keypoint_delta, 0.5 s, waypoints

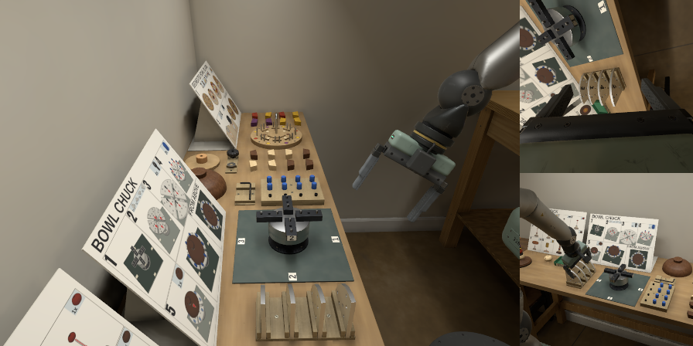R 233 360 517, -47 88 -10, 85 42 -31, 110. Base. Camera 556, -1 50 87, 100 2 0

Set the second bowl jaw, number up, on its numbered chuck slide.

R499576385511462607345422443 B500500500
